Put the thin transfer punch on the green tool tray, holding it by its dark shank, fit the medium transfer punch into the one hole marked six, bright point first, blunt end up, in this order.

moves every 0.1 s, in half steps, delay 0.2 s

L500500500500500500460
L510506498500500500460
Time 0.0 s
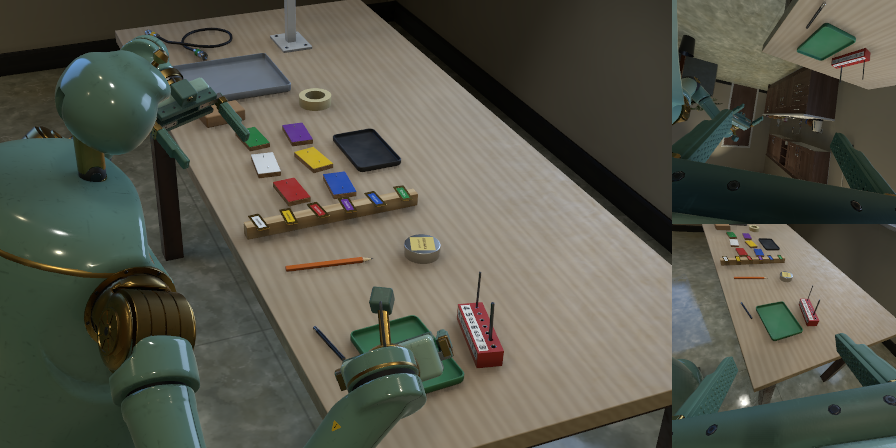C532 R521705505513550586593464507110e467729436 L453695621562544435575493566110e383730679

L529514497500498500460
R498498499 L551524497500494500460
L572534496499492502460
L586544494499492502500
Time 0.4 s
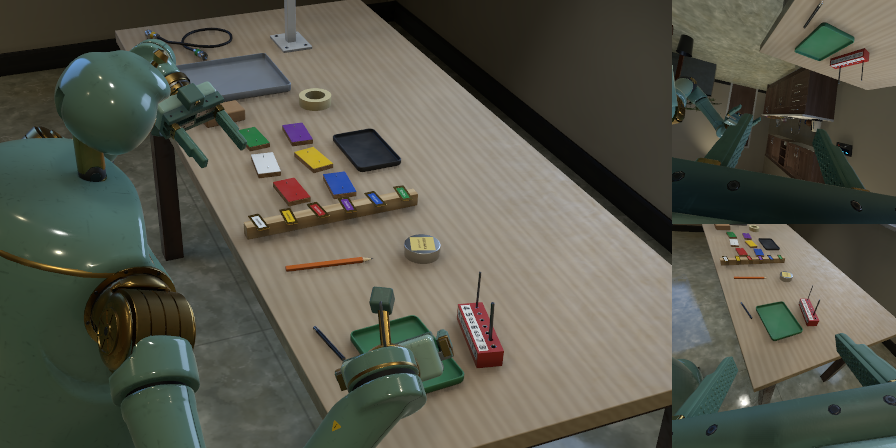C532 R521705505513550586593464507110e467729436 L459698621563544436574493567038e385731678

R500500500 L596548492501490503500
L596548492501490503500e560522479
L596546492499490502500
L598548493499488502500
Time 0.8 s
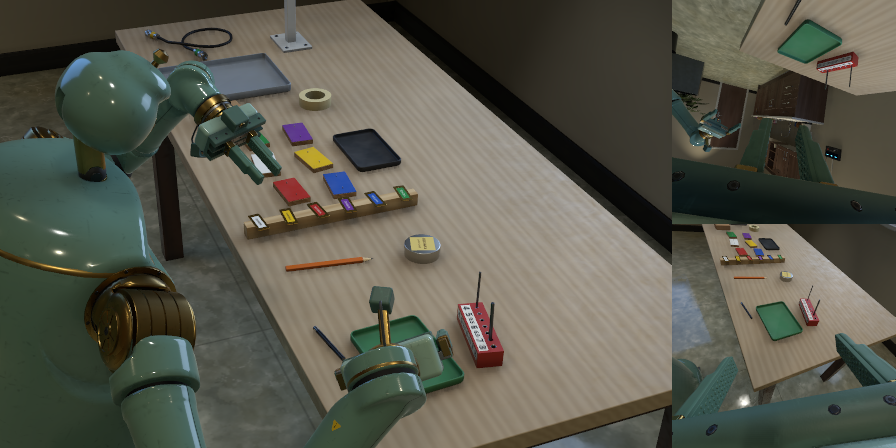C532 R521705505513550586593464507110e467729436 L480709619565546440570495572028e397734675

L596550492502488501500
L596550492502486501500
L598550493501486503500
L598550493501486503500
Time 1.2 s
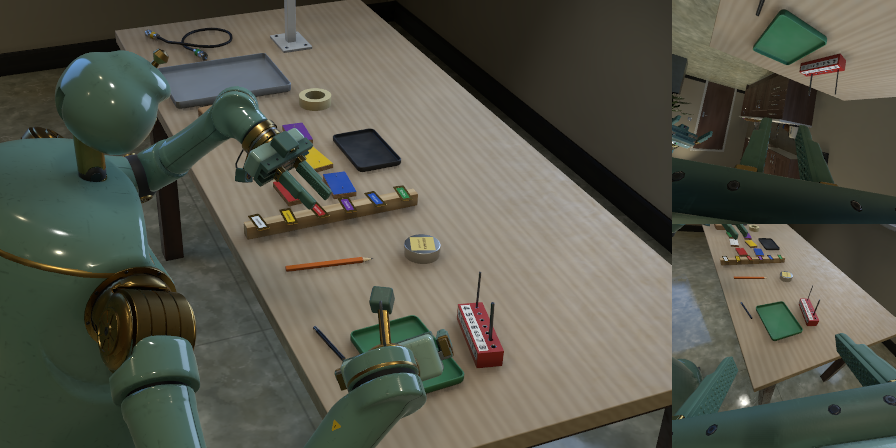C532 R521705505513550586593464507110e467729436 L501720618569547445564496577028e409738669

L597550491501486503500
L595550490501484503500e557516450
L597552491500484504500
L597552491500482504500
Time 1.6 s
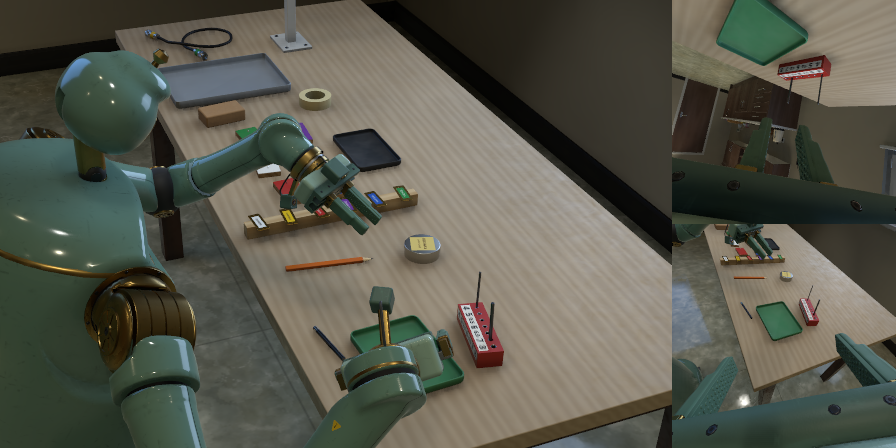C532 R521705505513550586593464507110e467729436 L522731616573549452556497583028e422741660

L597552491501480503500
L590552490500478504500
L582548488500478504500
L564540488500480504500
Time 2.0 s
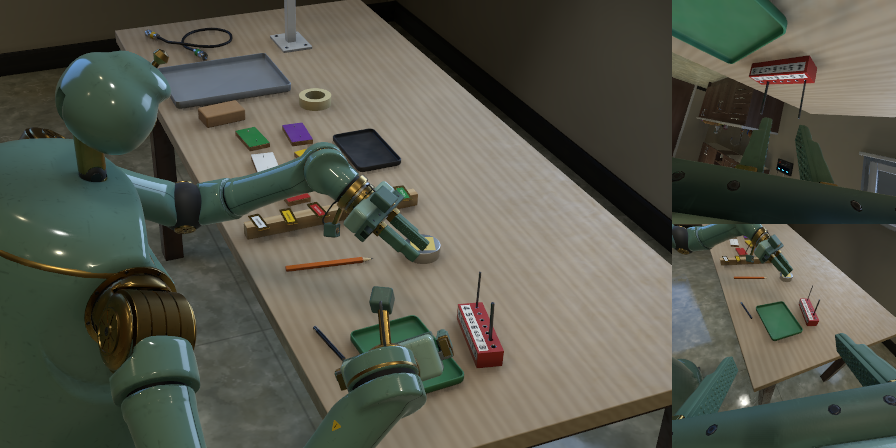C532 R521705505513550586593464507110e467729436 L543743614576552462545499589028e435741648

L545526491501482503500e529486470
L524514497502488501500e515486488
Le506494496
hold
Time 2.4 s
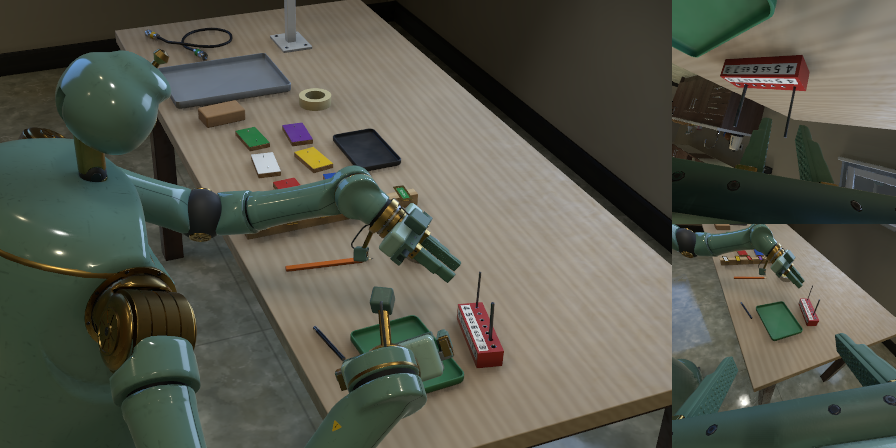C532 R521705505513550586593464507110e467729436 L554749612579554471534500594028e441738641

hold
L500498500
hold
hold
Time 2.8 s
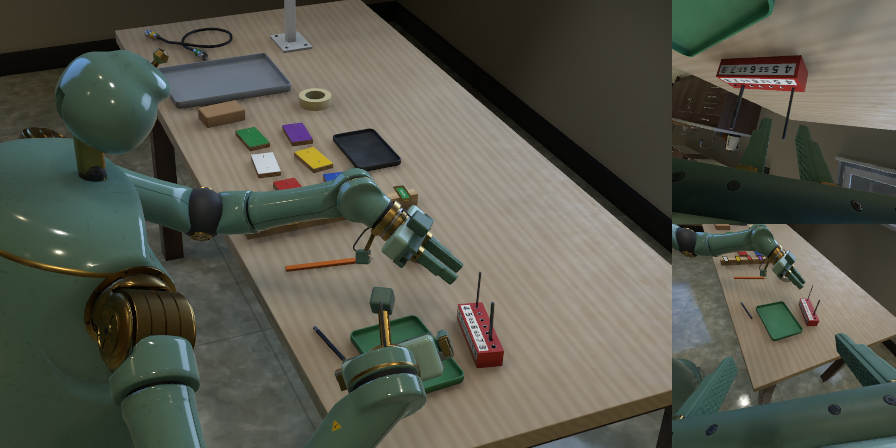C532 R521705505513550586593464507110e467729436 L554749612579554472534500594028e441738641

L500496500
hold
hold
L500500500
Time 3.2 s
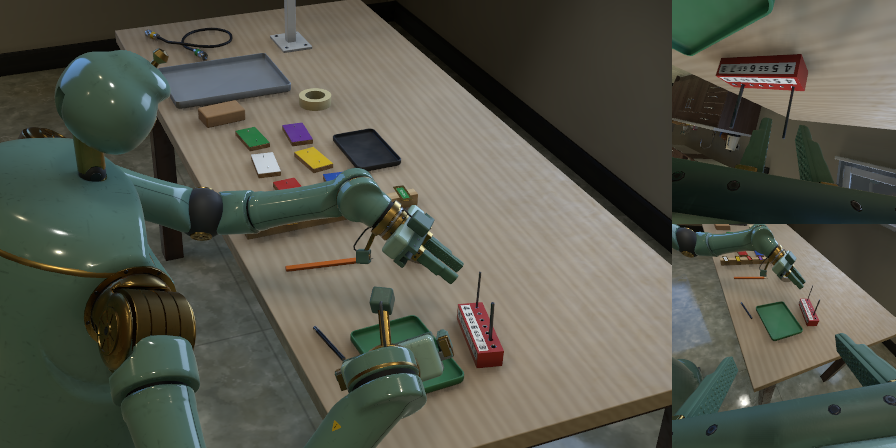C532 R521705505513550586593464507110e467729436 L554749612579554472534500594028e441738641

L510508498
L522516496
L529518492
L529520492
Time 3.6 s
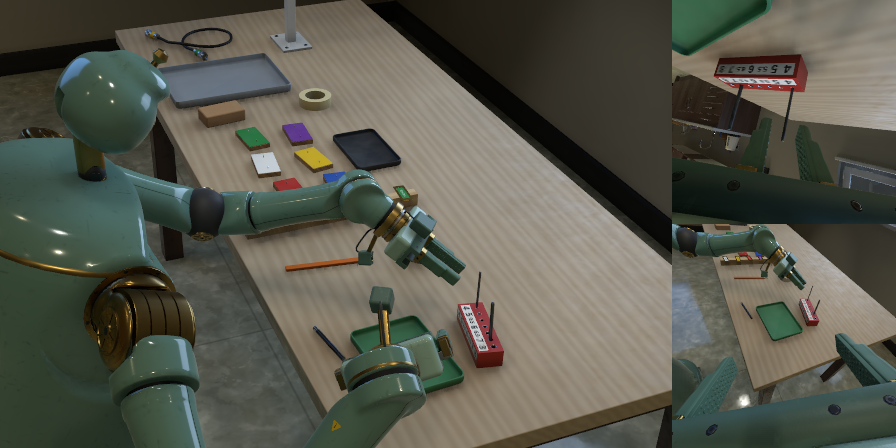C532 R521705505513550586593464507110e467729436 L557751612579554472534500594028e443737639

L528520494
L525516495
L515510497
L503502499
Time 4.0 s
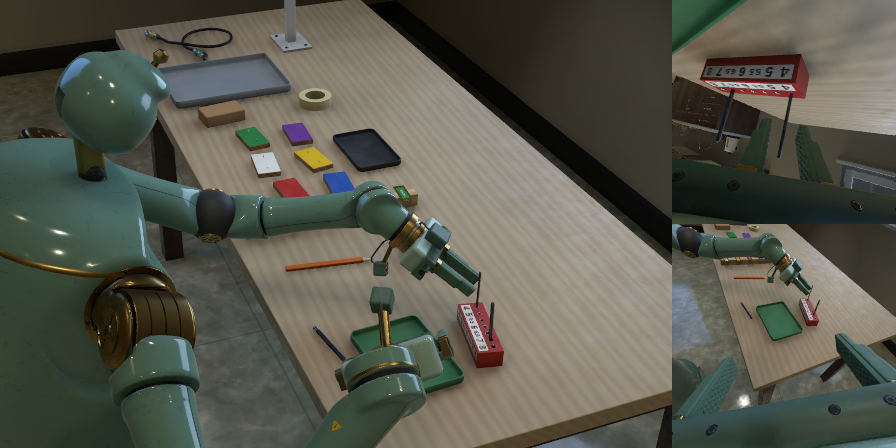C532 R521705505513550586593464507110e467729436 L563755610579554472534500594028e447734633

hold
hold
L500500500499500502472
hold
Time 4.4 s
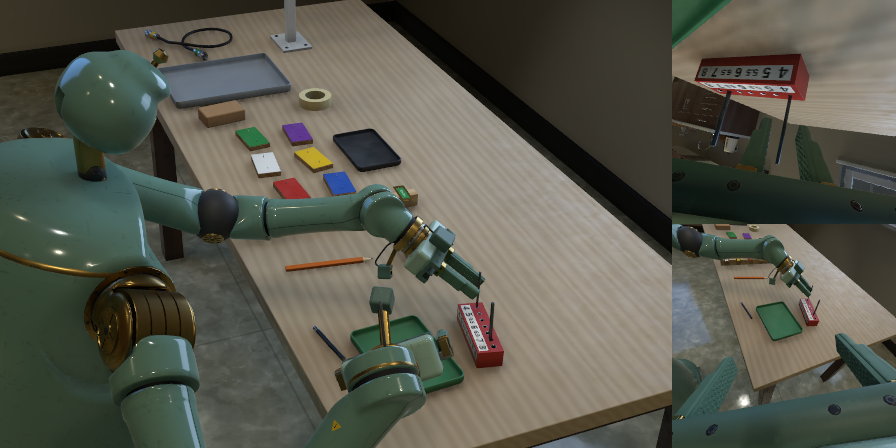C532 R521705505513550586593464507110e467729436 L563756610579554472534500594028e448734632

hold
hold
L498494499
L498480499
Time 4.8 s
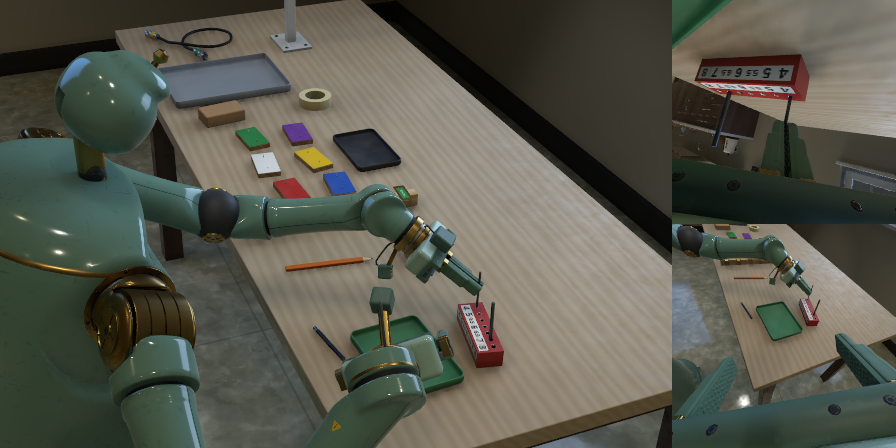C532 R521705505513550586593464507110e467729436 L564756610579555472534500594003e448733632

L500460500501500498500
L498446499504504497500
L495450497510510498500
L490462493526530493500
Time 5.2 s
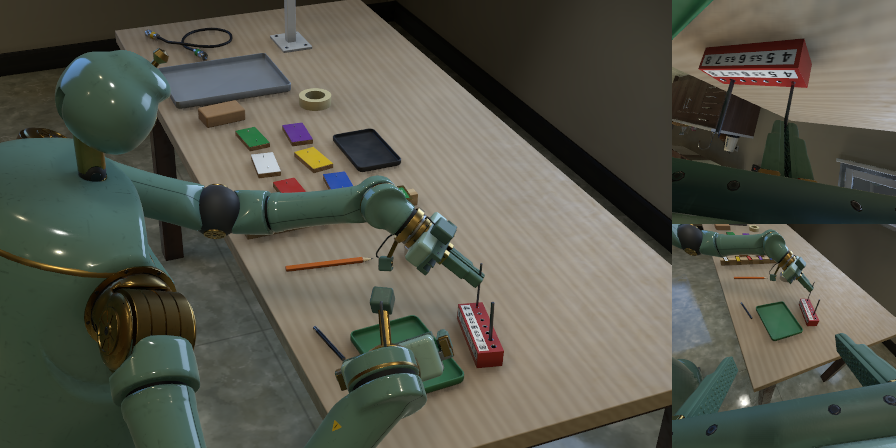C532 R521705505513550586593464507110e467729436 L563749610579555472535499594003e449731634

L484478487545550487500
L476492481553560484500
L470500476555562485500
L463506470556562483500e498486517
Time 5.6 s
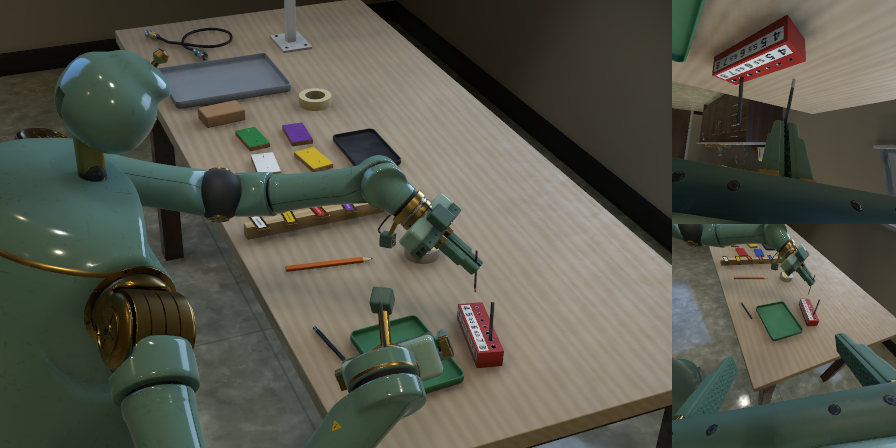C532 R521705505513550586593464507110e467729436 L560744608573558464560470574003e450725639

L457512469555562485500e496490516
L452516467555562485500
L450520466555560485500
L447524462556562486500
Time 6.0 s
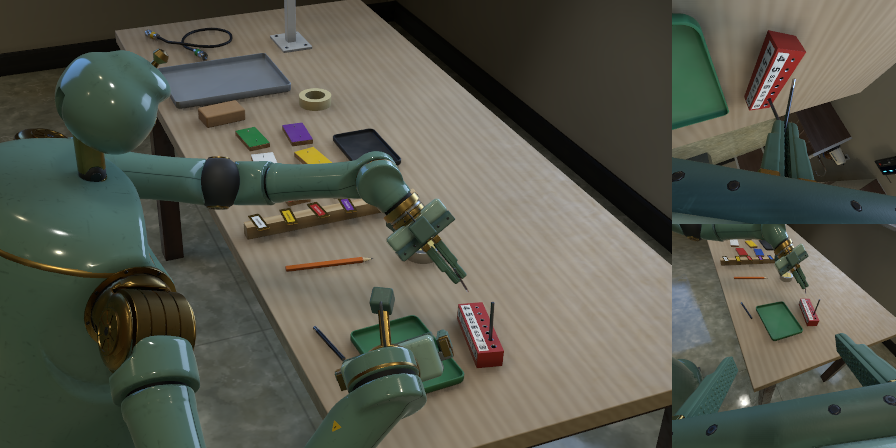C532 R521705505513550586593464507110e467729436 L552746601562567459578441521003e449722643

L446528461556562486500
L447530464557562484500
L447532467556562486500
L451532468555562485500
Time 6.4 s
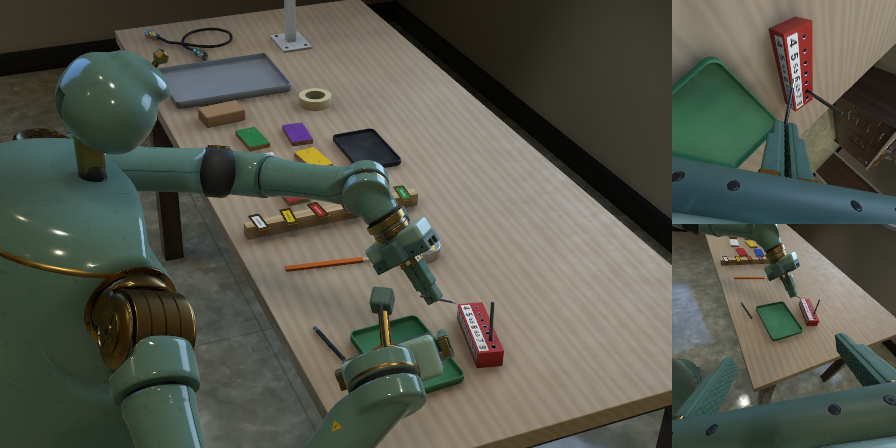C532 R521705505513550586593464507110e467729436 L541752593552578465566437459003e448718647

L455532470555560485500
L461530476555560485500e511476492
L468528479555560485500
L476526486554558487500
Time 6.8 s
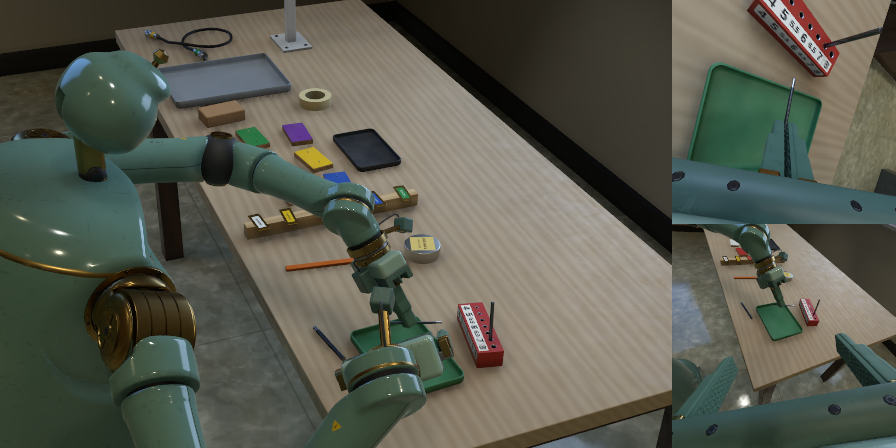C532 R521705505513550586593464507110e467729436 L531759587547585477529460413003e450712647

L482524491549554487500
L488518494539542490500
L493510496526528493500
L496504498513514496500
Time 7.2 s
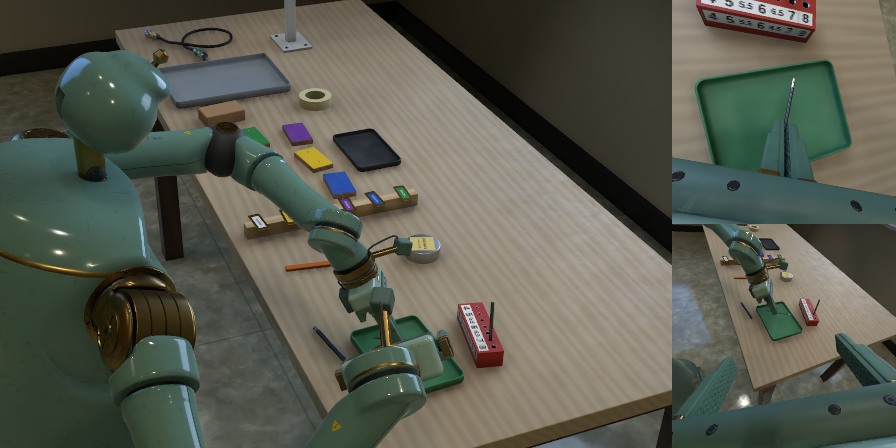C532 R521705505513550586593464507110e467729436 L527765585548587489490494401003e453706644

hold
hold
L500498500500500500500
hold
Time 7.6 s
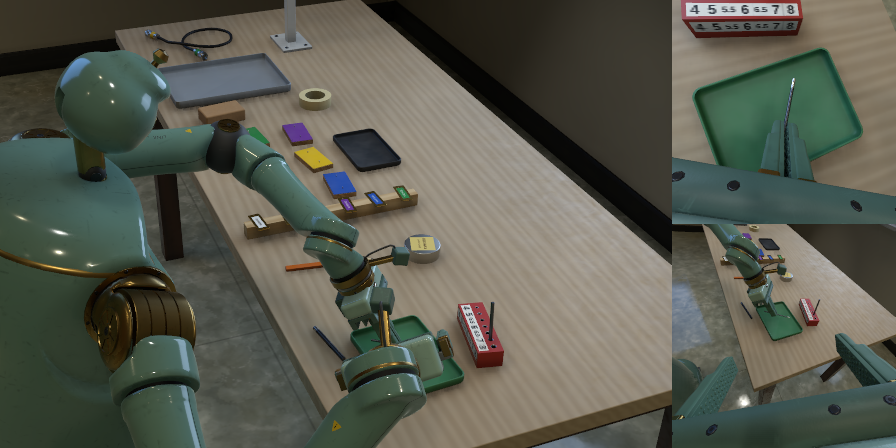C532 R521705505513550586593464507110e467729436 L527765585549587492483500401003e453705643

L497500501
L499512502
L501524503
L501526503
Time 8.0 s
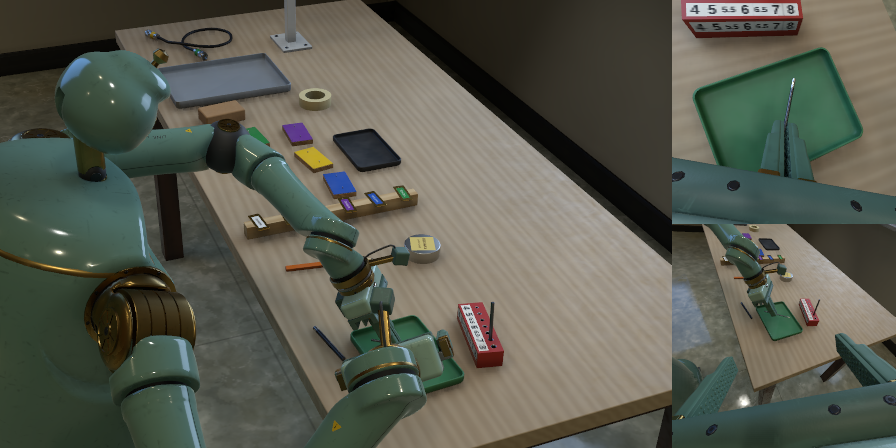C532 R521705505513550586593464507110e467729436 L527766585549587492483500401003e453706643

L499520502
L500510500
hold
hold
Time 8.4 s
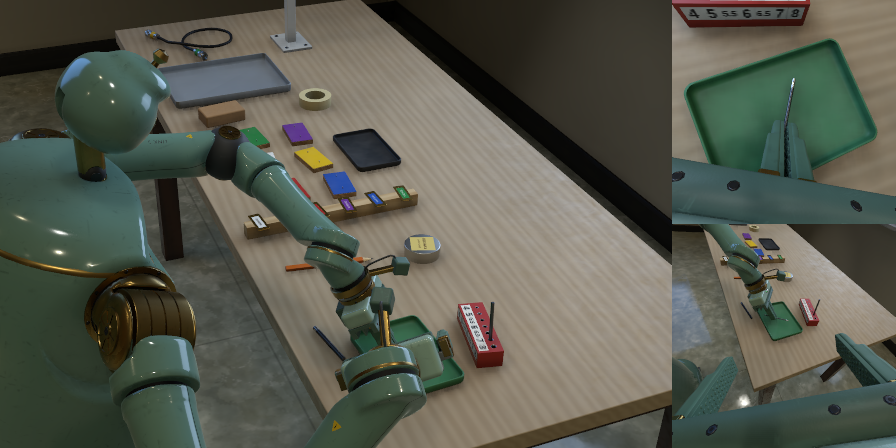C532 R521705505513550586593464507110e467729436 L528771585549587492483500401003e453708642

hold
hold
hold
L498500499
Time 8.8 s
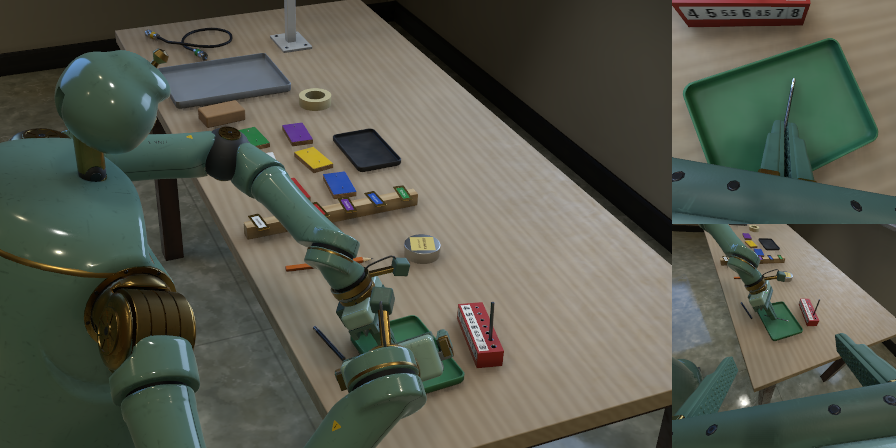C532 R521705505513550586593464507110e467729436 L528771585549587492483500401003e453708642

hold
hold
L498500499500500500525
hold
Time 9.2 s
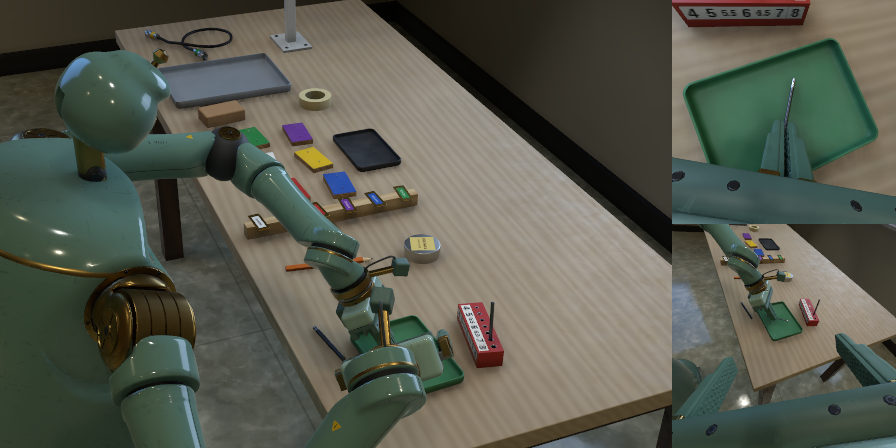C532 R521705505513550586593464507110e467729436 L528771585549587492483500401003e453708642

hold
hold
hold
hold
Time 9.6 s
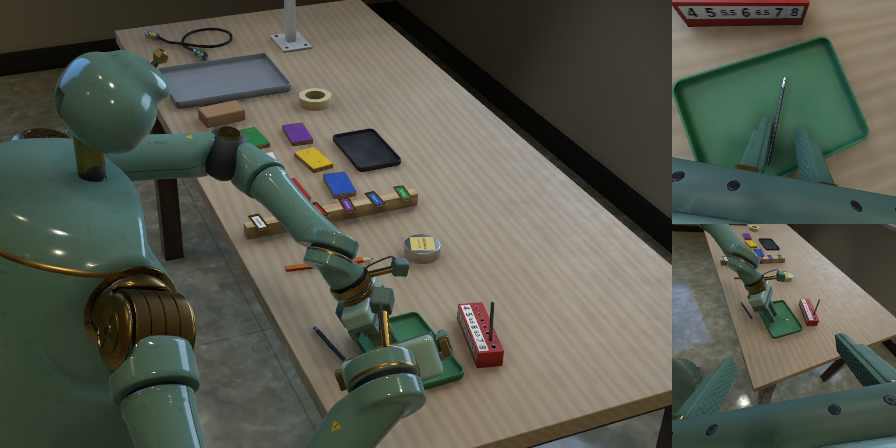C532 R521705505513550586593464507110e467729436 L527771585550587492483500401028e453708642

hold
hold
L499482502
L505462503499502497500
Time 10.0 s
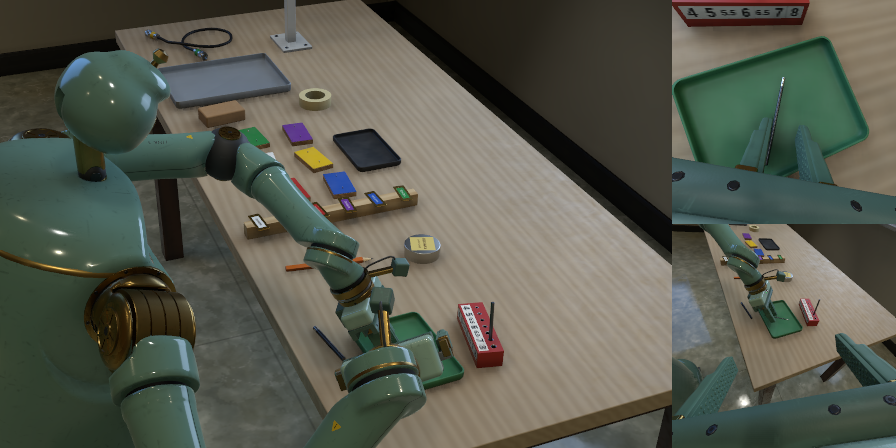C532 R521705505513550586593464507110e467729436 L527771585549587492483500401027e453708642

L526442506497504483500e494488517
L548432511493504470500
L575440516491504464500
L596452519492504462500e502502496
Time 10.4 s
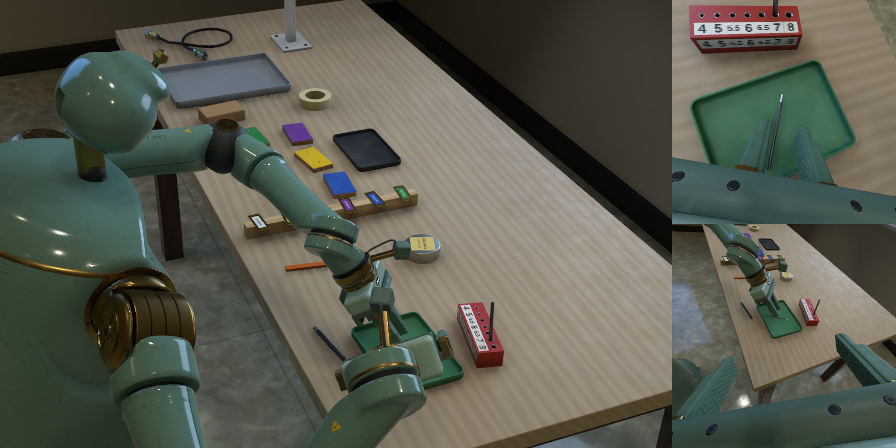C532 R521705505513550586593464507110e467729436 L533760587559580489481500402028e452706645

L598472514491506464500e506514483
L591488510492506467500
L565500504493502474500
L542506501497502480500
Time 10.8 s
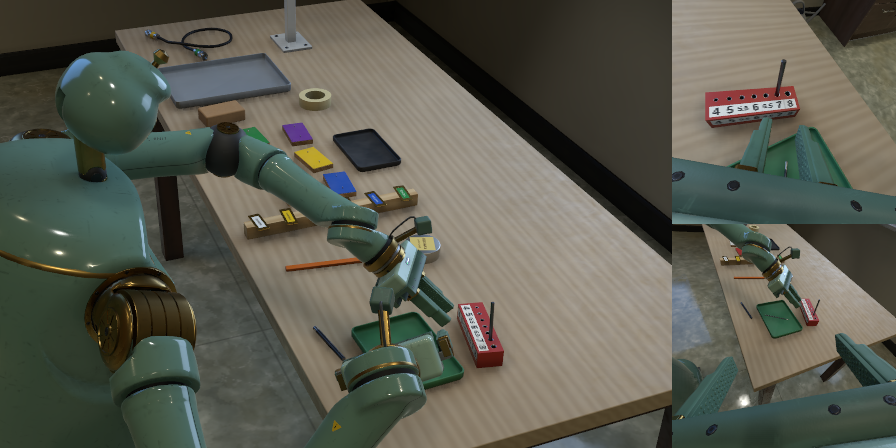C532 R521705505513550586593464507110e467729436 L553753590576562482477500403028e453709642

L519504498
L505502498500500496500
hold
hold
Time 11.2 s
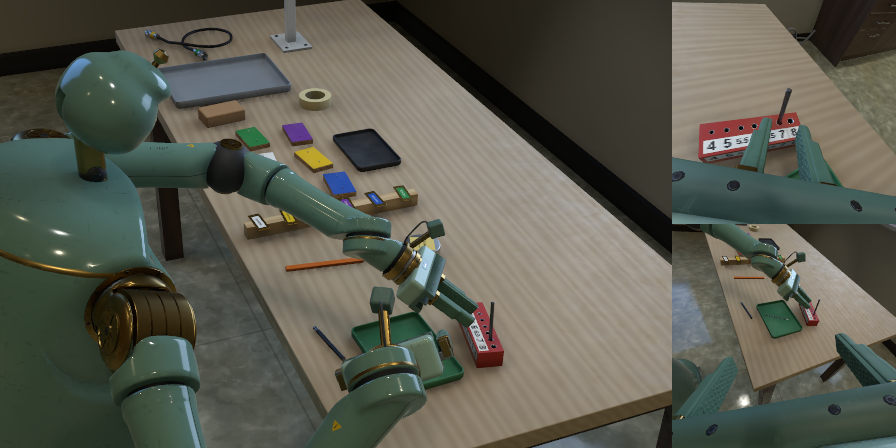C532 R521705505513550586593464507110e467729436 L559754590581555480476500403028e454713639

hold
hold
L510504498
L522510496
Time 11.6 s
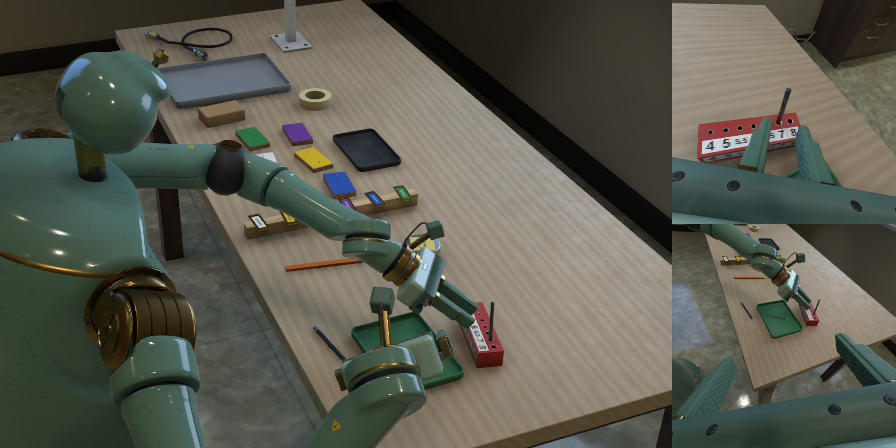C532 R521705505513550586593464507110e467729436 L559754590581555480476500403028e454713639

L530512495
L530514495
L527514496
L524512497e513494462
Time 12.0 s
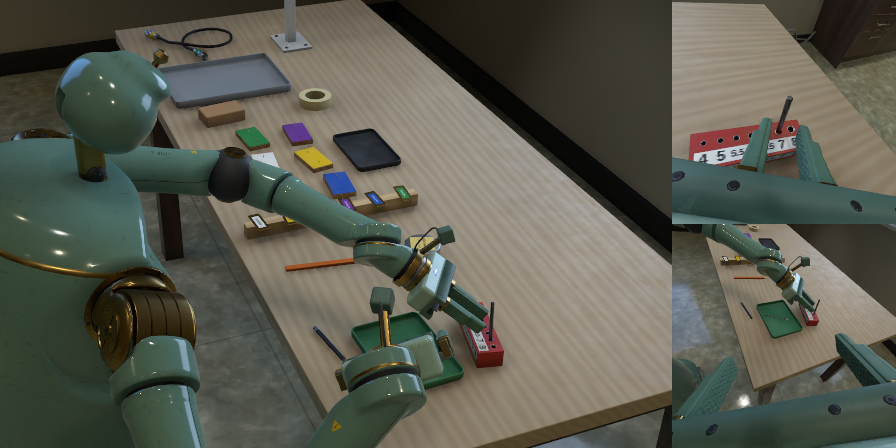C532 R521705505513550586593464507110e467729436 L565757589581555480476500403028e456714631

L514506498e508490475
hold
hold
hold
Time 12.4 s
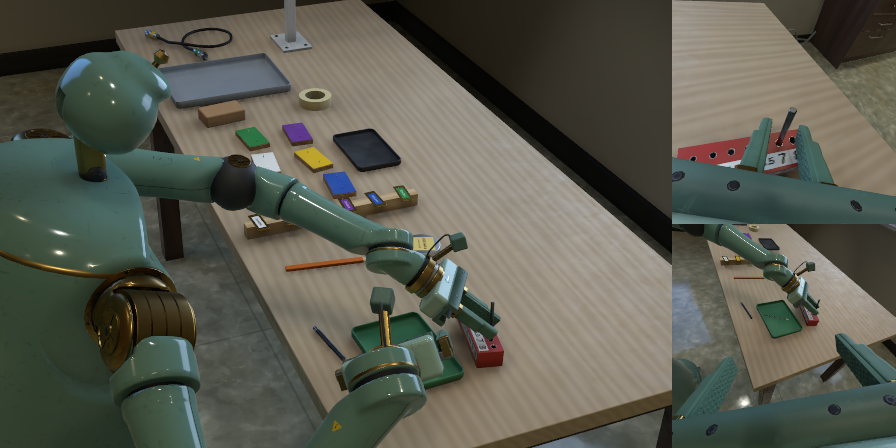C532 R521705505513550586593464507110e467729436 L568759589581554480476501403028e458713626

L500500500500500500472
hold
hold
hold
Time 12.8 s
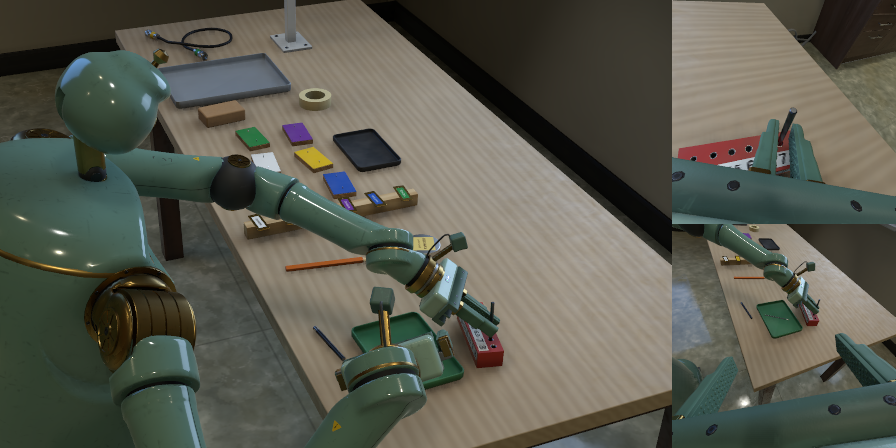C532 R521705505513550586593464507110e467729436 L568759589581554480476501403004e458713626

hold
L498488499
L498478499
L498472499
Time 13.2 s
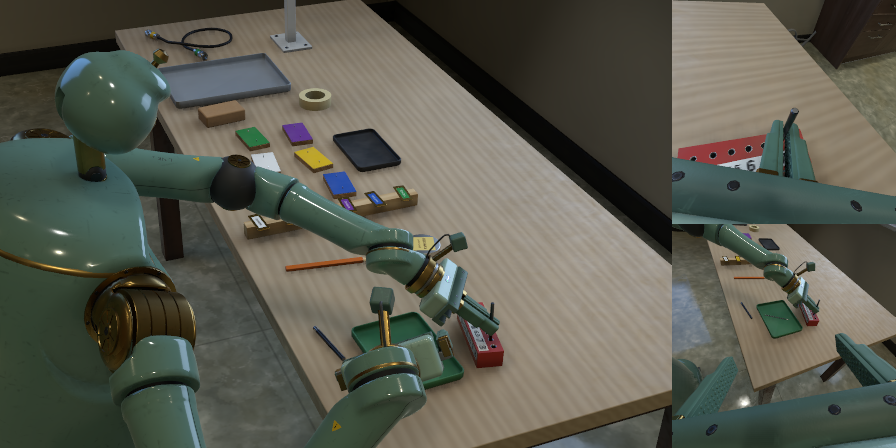C532 R521705505513550586593464507110e467729436 L568758589582554480476501403004e458713626

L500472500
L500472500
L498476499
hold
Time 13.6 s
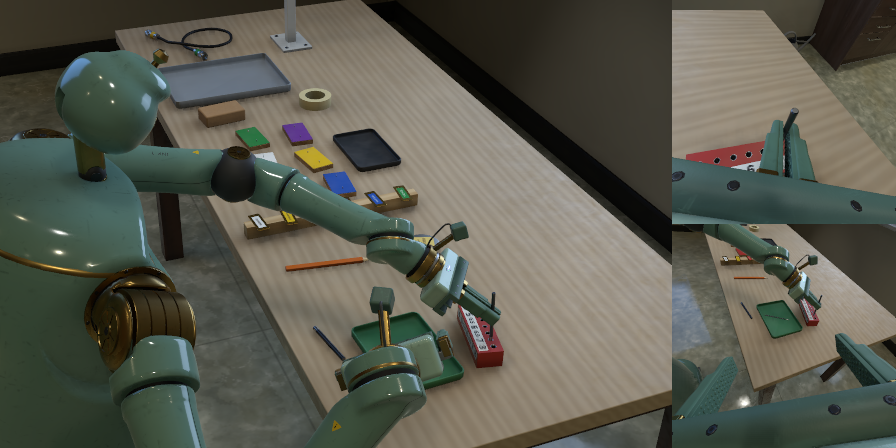C532 R521705505513550586593464507110e467729436 L568752589581555480476501403004e458709628

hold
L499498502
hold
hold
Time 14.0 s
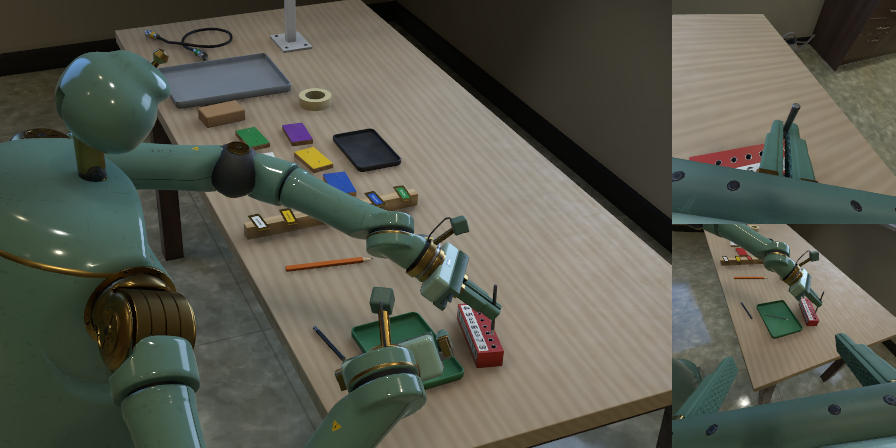C532 R521705505513550586593464507110e467729436 L568751589581554480476500403004e458708628

hold
L498500513499500502500
L496500525500500504500
L494500533502500505500
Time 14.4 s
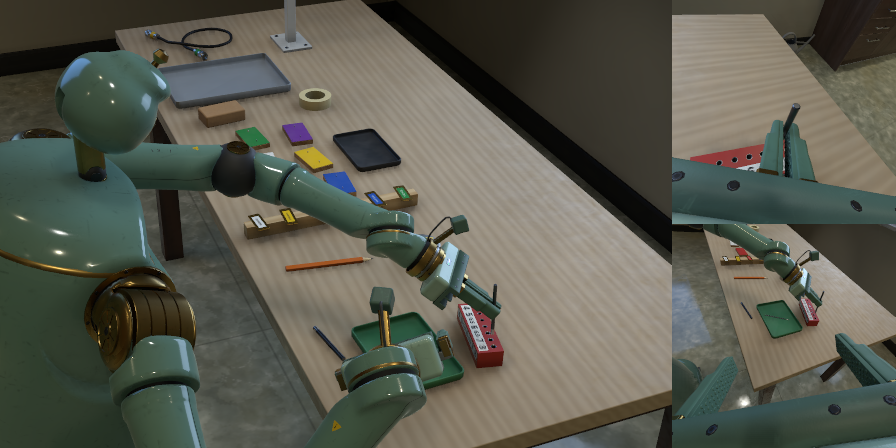C532 R521705505513550586593464507110e467729436 L568751590581555480476500403004e458708629

L494502533502500505500
L495506527500500504500
L497508519501500503500
hold
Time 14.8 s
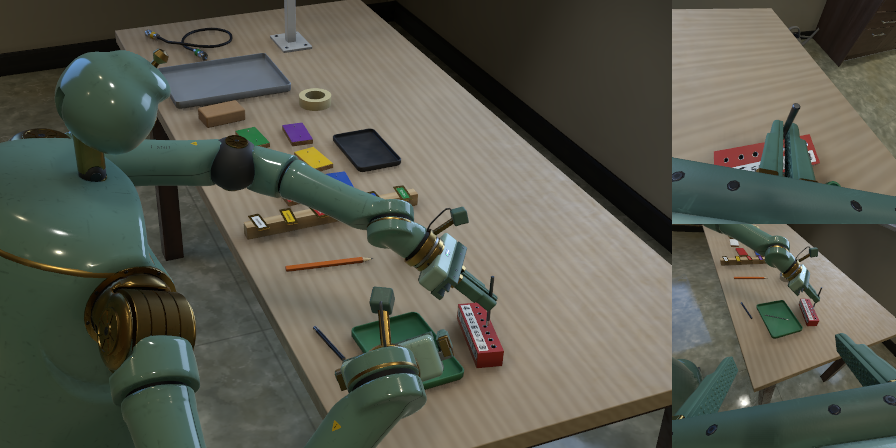C532 R521705505513550586593464507110e467729436 L567751597579558480476500403004e457707633

hold
hold
L497502501
L497506501
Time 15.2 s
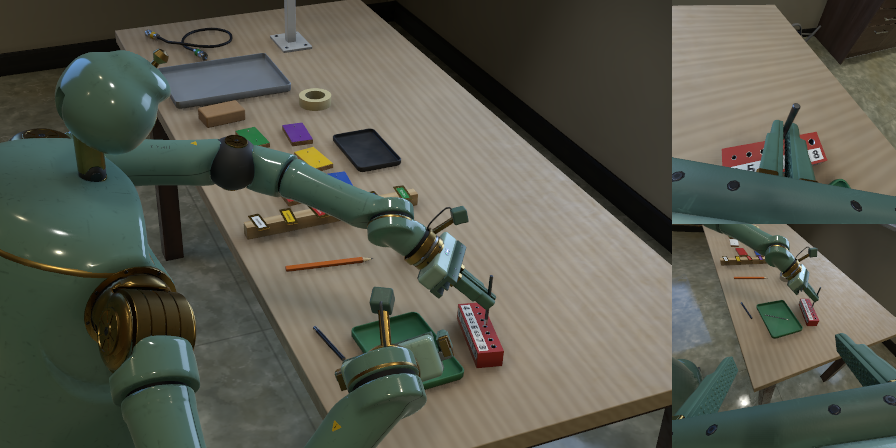C532 R521705505513550586593464507110e467729436 L567752598579559481476500403004e457708633

L497506501
L498506499
L498506499
L500506500
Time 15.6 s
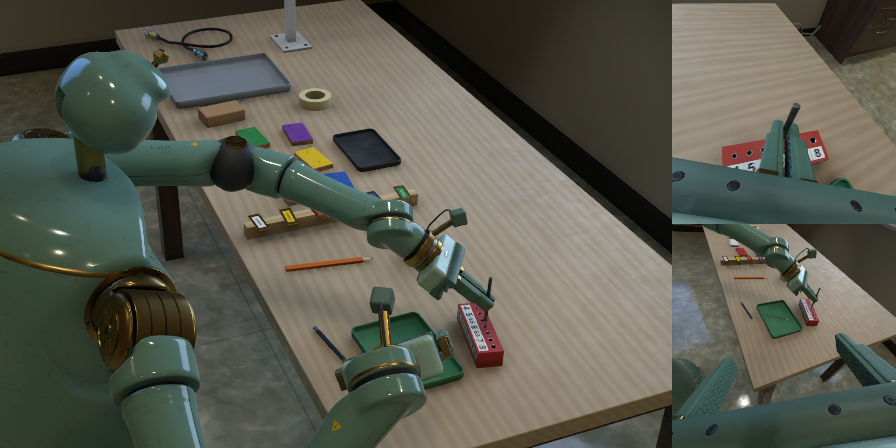C532 R521705505513550586593464507110e467729436 L567754598579559481476500403004e457708633

hold
hold
L498498499
hold
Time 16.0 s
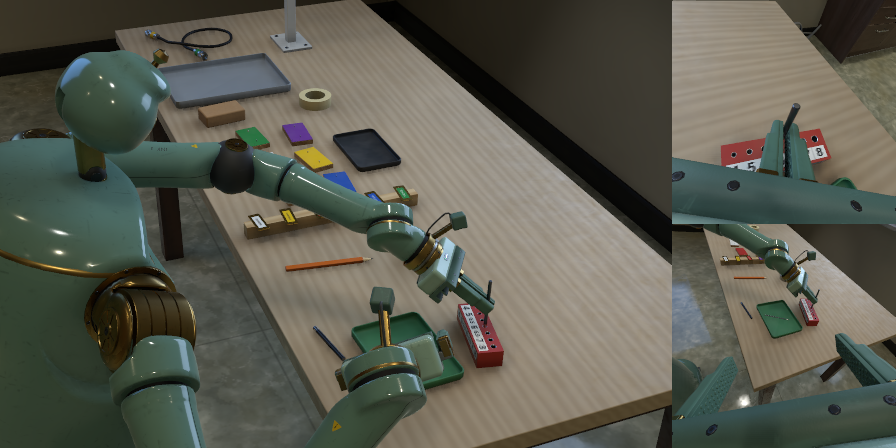C532 R521705505513550586593464507110e467729436 L567755598579559481476500403004e457709633

hold
L498506499499500502508
L498514499
L498518499
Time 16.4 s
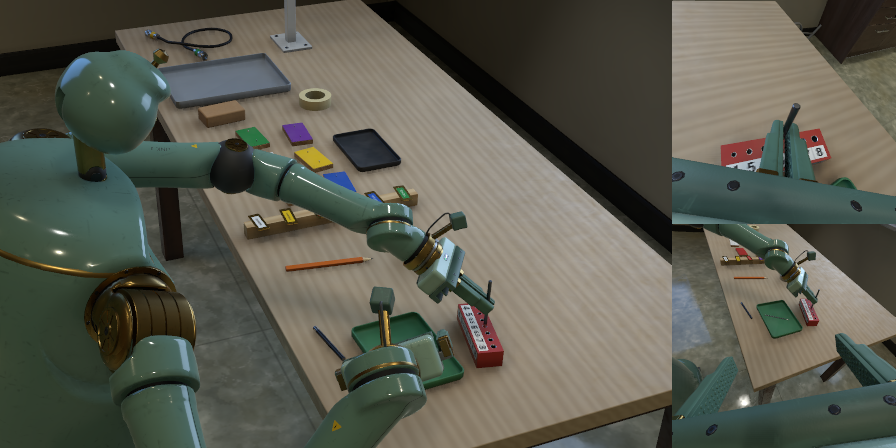C532 R521705505513550586593464507110e467729436 L567755598579559481476500403004e457709632

L498518499
L498516499
L498514499
hold
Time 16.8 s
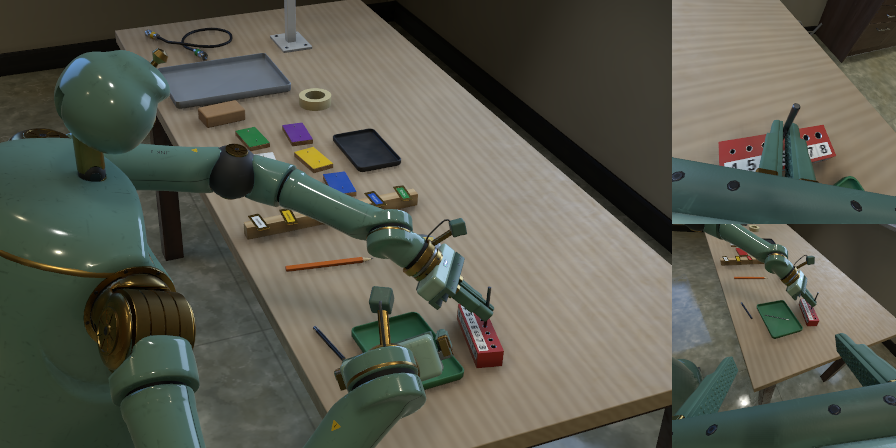C532 R521705505513550586593464507110e467729436 L567759598579559481476500403005e457712631

hold
L498504499500500500535
hold
L500500500
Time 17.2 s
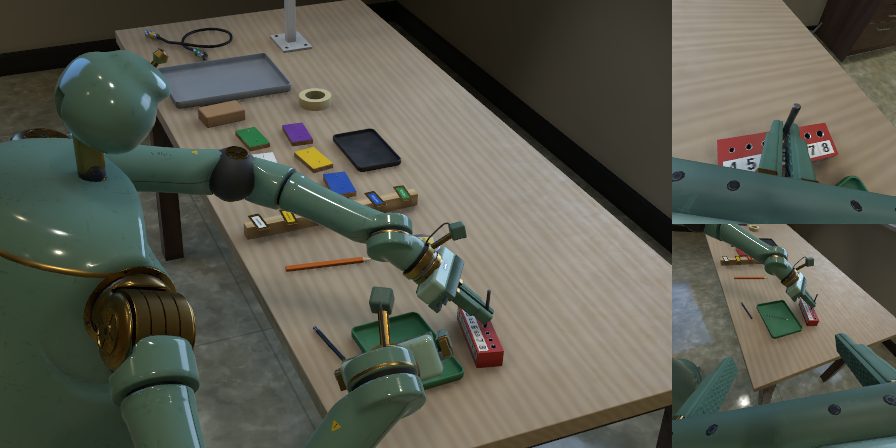C532 R521705505513550586593464507110e467729436 L567760598579559481476500403017e457712631

hold
L496496503
L484488505
L471476508
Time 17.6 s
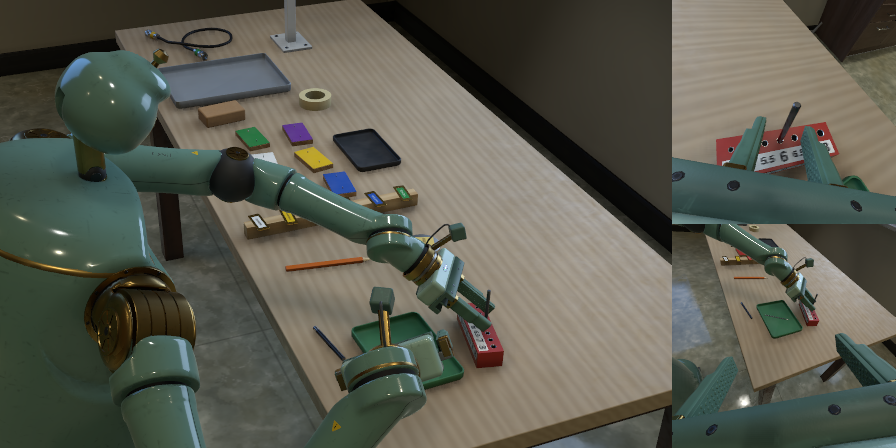C532 R521705505513550586593464507110e467729436 L567760598579559481476500403040e457712631

L459460510
L449450512
L446436513
L451430513
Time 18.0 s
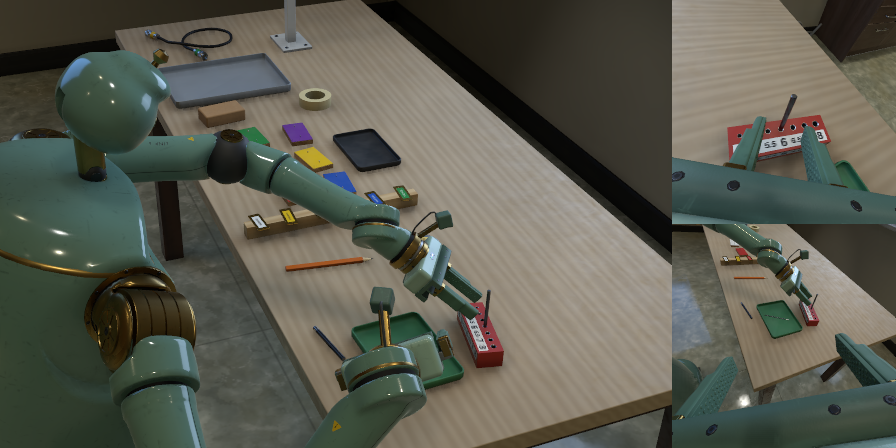C532 R521705505513550586593464507110e467729436 L559752600579558481476500403040e453707644

L461442511
L472458506
L485478503
hold
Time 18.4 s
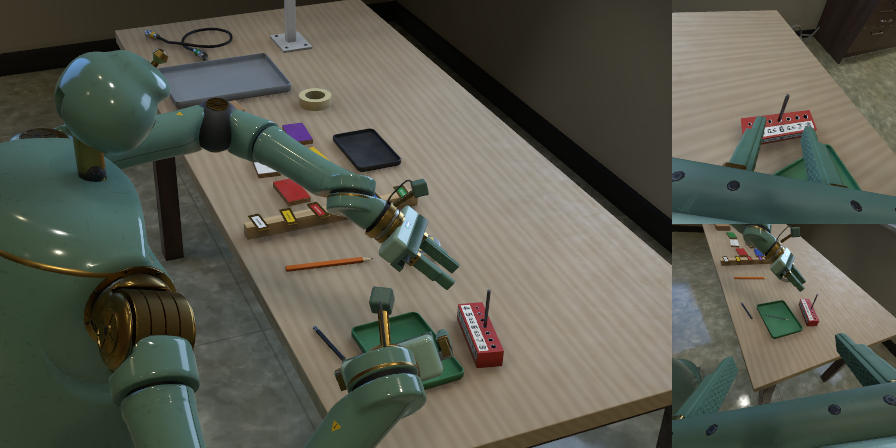C532 R521705505513550586593464507110e467729436 L550740602579558481477500403040e448698653

hold
hold
hold
hold
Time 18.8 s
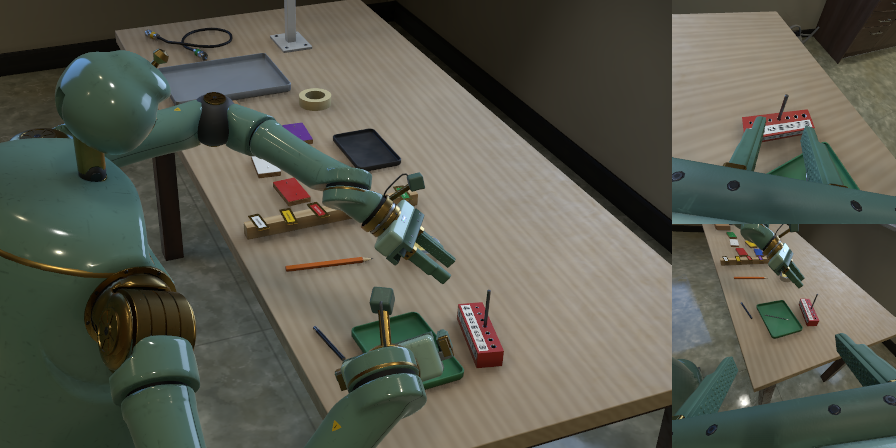C532 R521705505513550586593464507110e467729436 L549740602579559481476500403040e447698654

hold
hold
hold
hold
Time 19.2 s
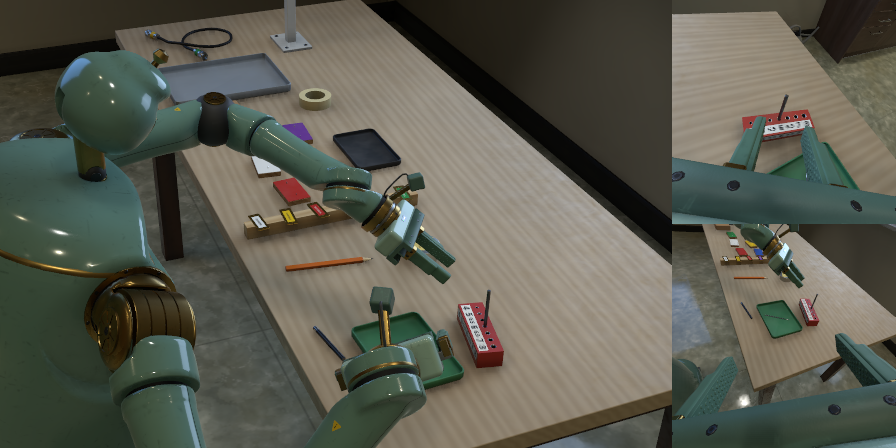C532 R521705505513550586593464507110e467729436 L549740602579559481476500403040e447698654

hold
hold
hold
hold
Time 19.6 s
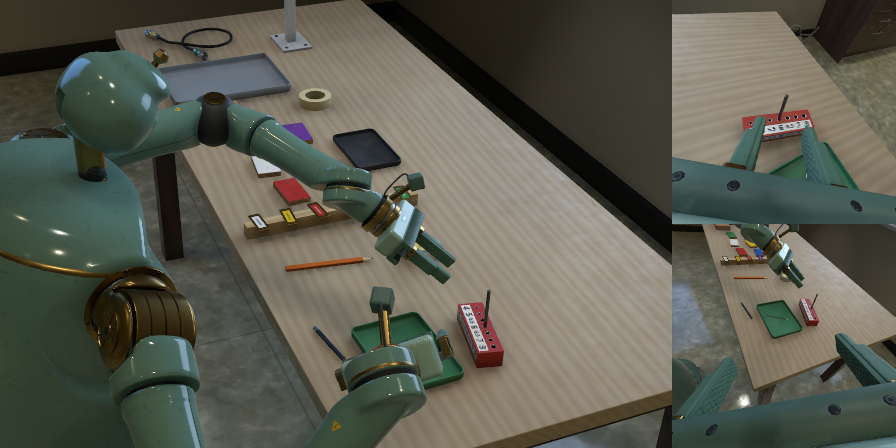C532 R521705505513550586593464507110e467729436 L549740602579559481476500403040e447698654

hold
hold
hold
hold
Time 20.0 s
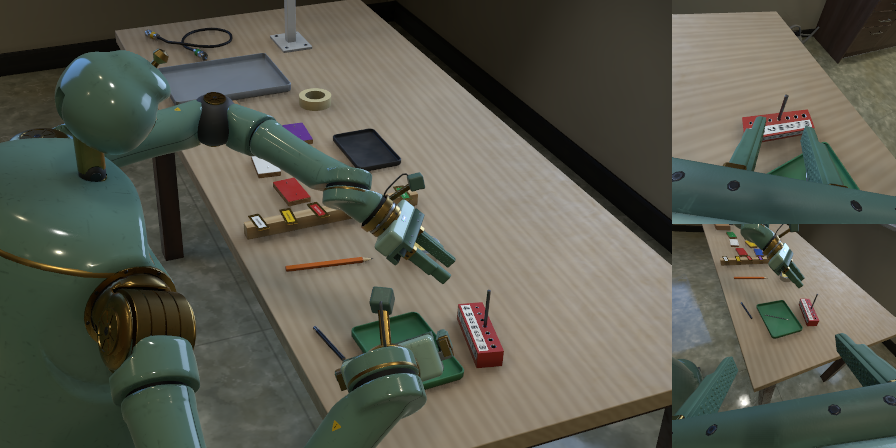C532 R521705505513550586593464507110e467729436 L549740602579559481476500403040e447698654

done
